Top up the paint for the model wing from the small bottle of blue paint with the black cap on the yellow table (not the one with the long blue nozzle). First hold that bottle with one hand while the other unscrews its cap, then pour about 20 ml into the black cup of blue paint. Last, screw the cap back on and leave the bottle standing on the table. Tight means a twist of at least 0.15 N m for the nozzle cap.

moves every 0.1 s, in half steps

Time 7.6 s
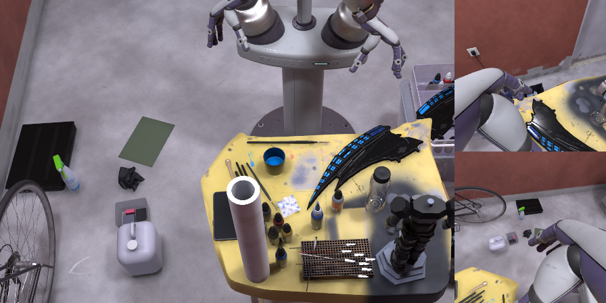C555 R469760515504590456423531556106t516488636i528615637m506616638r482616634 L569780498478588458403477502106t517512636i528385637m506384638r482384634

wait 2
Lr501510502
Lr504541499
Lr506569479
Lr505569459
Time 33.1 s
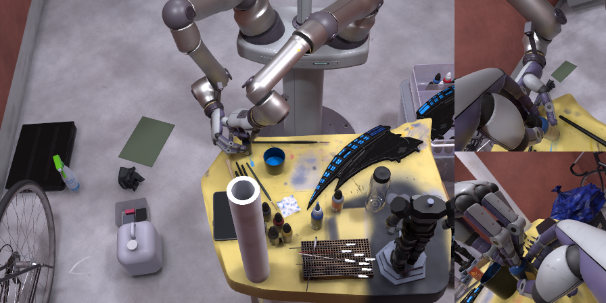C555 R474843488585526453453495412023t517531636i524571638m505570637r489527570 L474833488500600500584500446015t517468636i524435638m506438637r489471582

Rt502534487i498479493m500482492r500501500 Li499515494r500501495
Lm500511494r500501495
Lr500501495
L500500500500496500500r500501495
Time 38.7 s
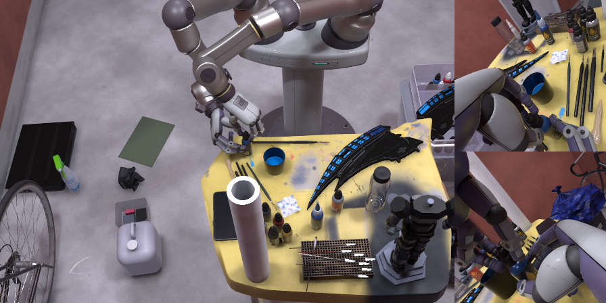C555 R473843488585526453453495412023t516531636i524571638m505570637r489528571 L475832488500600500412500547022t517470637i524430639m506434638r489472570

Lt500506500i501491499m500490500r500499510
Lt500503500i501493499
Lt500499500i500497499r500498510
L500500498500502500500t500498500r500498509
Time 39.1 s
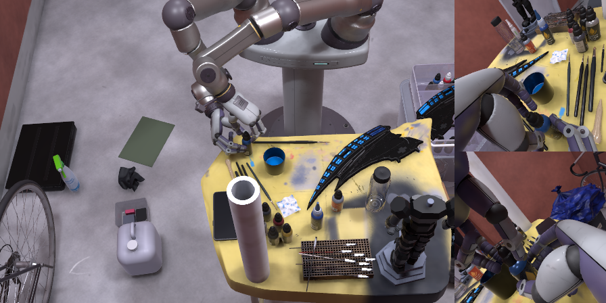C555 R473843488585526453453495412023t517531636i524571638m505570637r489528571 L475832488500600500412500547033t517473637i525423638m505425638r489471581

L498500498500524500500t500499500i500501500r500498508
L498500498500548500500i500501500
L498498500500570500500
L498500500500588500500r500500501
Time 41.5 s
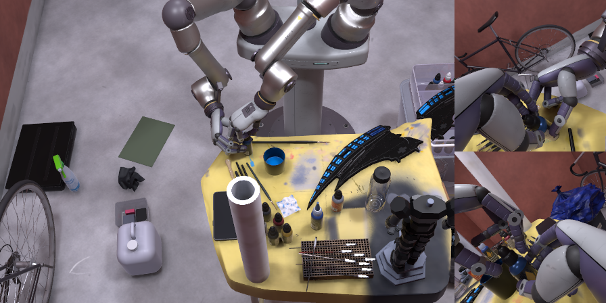C555 R473843488584526453453495412023t517531636i524571638m505570637r489528571 L475832488501600500595500531032t517473637i525424638m506425638r489469588

Rt502533487m500482491 L500500500500546498500
L500502500500556500500
L500500500502546500500
L500500500
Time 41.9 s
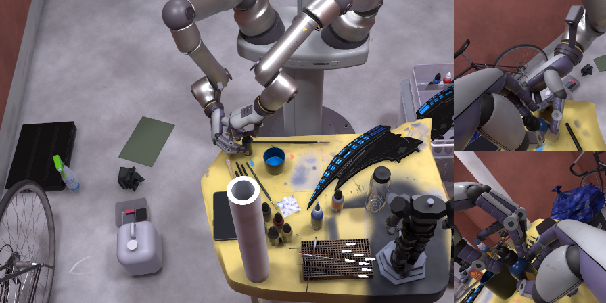C555 R473843488584526453453495412023t517530636i524571638m506570637r489528571 L474832489500600500600500499032t517473637i525424638m506425638r489469588

L502502498500504500500
hold
hold
Lt500499500m500501500
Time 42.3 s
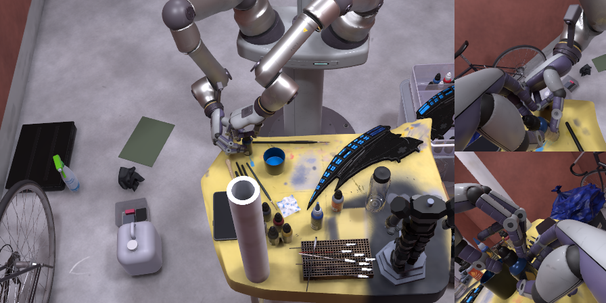C555 R473843488585526453453495412023t517530636i524571638m505570637r489528571 L474832488500600500600500498032t517473637i525424638m505425638r489469588

L502500500t500497500i500501500m500502499
Lt500492498i500503499m500505498r500501497
Lt500496500i500504500m500505500r500500501
Lt500497500i500504500r500500501
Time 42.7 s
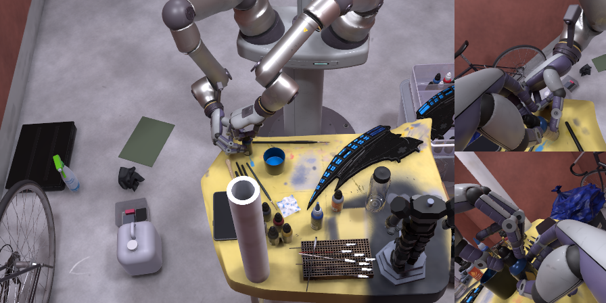C555 R473843488585526453453495412023t517530636i524571638m505570637r489528571 L475832488500600500600500498023t517467636i524427637m505429637r489470587

Lm500503501
Lt500498500i500504500m500505500
Lt500497500i500504500m500501500
Lt500501500i500504500
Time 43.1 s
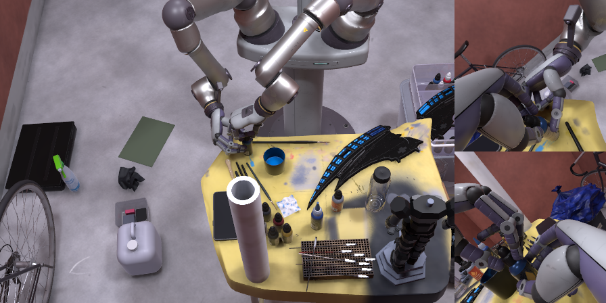C555 R474843488585526453453495412023t517530636i524571638m506570637r489528571 L475832488500600500600500498019t517467637i524432638m505431638r489470588

Li500504500
Li500504500
Lt500499500i500499500m500501499
Lt500494499i500501499m500504499r500500498
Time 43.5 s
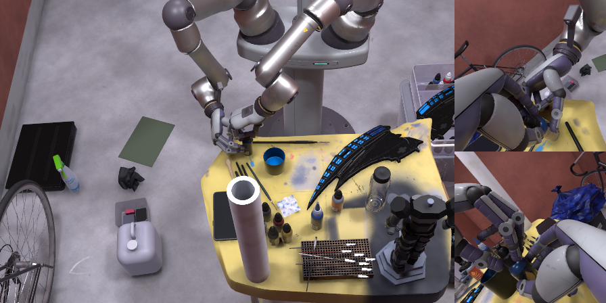C555 R474843488585526453453495412023t517530636i524571638m506570637r489528571 L475832488500600500600500498019t517468637i524433638m505431638r489470588

Lt500492499i500502499r500502495
Lt500493498i500503499m500505498
Lt500492498i500504499m500505498r500501495
Lt501491497m500506497r500501495
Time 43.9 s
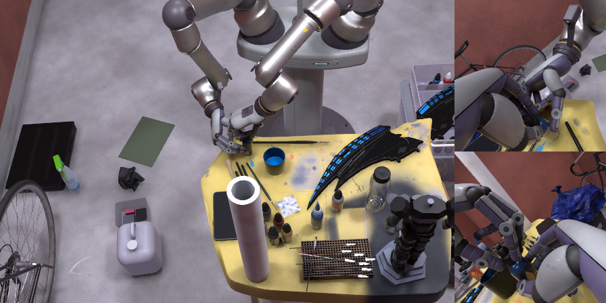C555 R474843488585526453453495412023t517530636i524571638m505570637r489528571 L475832488500600500600500498017t517466636i524434637m506432638r489471583

Li500504499r500501495
L500500498500496500500i500505499m500507498r500501495
L500500498500474500500t500491498r500501495
Rt501533488 L500500500500452500500r500501495
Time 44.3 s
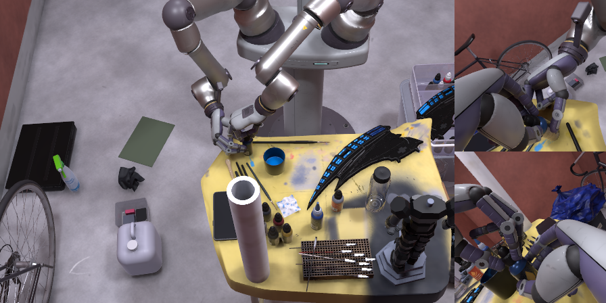C555 R474843488585526453453495412023t517531636i524571638m505570637r489528571 L475832488500600500600500506016t517466636i524434638m505432638r489472577

L498500500500448500500t500490497m500507497r500500495
L498500500500456500500t501488497r500500496
L498500500500464500500t501486496i500506498m500508496r500499497
L500500500498472500500
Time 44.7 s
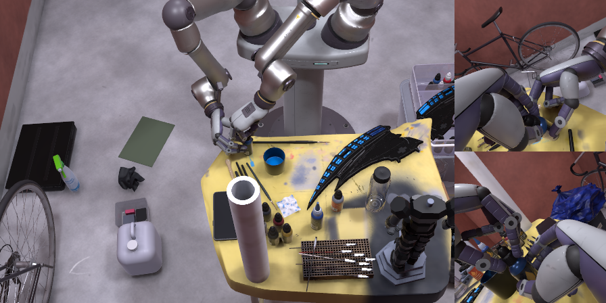C555 R474843488585526453453495412023t517530636i524571638m506570637r489528571 L474832488501600500591499541015t517466636i524435637m506432638r489472571

L500500500498478500500t501486496
L498498500500482502500r500500499
L498498498500486500500t500491498i500504499m500506498
L498500498500488500500
